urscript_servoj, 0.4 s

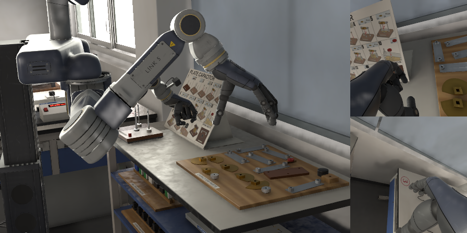R joints 90 91 -48 92 82 -96 14, 401 -491 359, 0 0 -100, 97 -26 0, 96, tips 15 -12 123, 21 106 124, 4 106 125, -13 107 122, -28 104 102. L joints 73 35 -55 111 28 -87 38, 479 360 126, 18 -25 -95, -82 -57 -1, 19, tips 17 -23 106, 17 -70 108, 7 -44 74, -10 -40 66, -22 -39 59. Torso joints 615. Base. Camera 22 -1565 651, 20 95 -24, 97 -22 -5
servoj([1.5746, 1.5848, -0.8338, 1.6137, 1.4296, -1.6837, 0.2406]) # right
rq_move(0) # right
set_thumb([0.015, -0.012, 0.123]) # right
set_index([0.021, 0.106, 0.124]) # right
set_middle([0.004, 0.106, 0.125]) # right
set_ring([-0.013, 0.107, 0.122]) # right
set_little([-0.028, 0.104, 0.102]) # right
servoj([1.2793, 0.6095, -0.9546, 1.9460, 0.4865, -1.5244, 0.6597]) # left
rq_move(206) # left
set_thumb([0.017, -0.023, 0.106]) # left
set_index([0.017, -0.070, 0.108]) # left
set_middle([0.007, -0.044, 0.074]) # left
set_ring([-0.010, -0.040, 0.066]) # left
set_little([-0.022, -0.039, 0.059]) # left
set_torso([0.615])
set_base([0.000, 0.000, 0.0000])

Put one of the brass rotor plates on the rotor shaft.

servoj([1.0659, 0.5976, -1.0442, 1.9355, 0.3957, -1.4887, 0.7882]) # left
set_thumb([0.017, -0.023, 0.107]) # left
set_little([-0.021, -0.039, 0.059]) # left
set_base([0.000, 0.000, 0.0003])
